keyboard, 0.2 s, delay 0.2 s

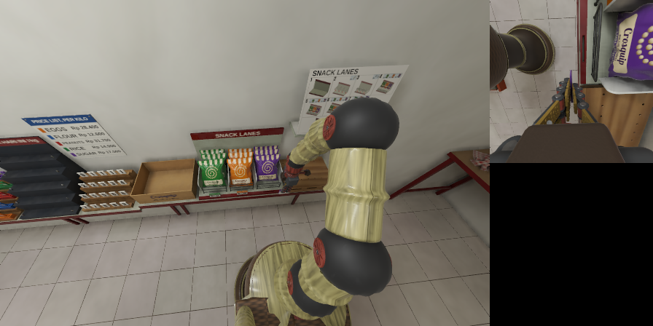R 231 833 440, 2 100 0, -10 0 100, 3. Base. Head -6 53. Camera 1791, 0 80 60, 100 0 0

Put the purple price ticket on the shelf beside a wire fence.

> a28 f8 w11 x3
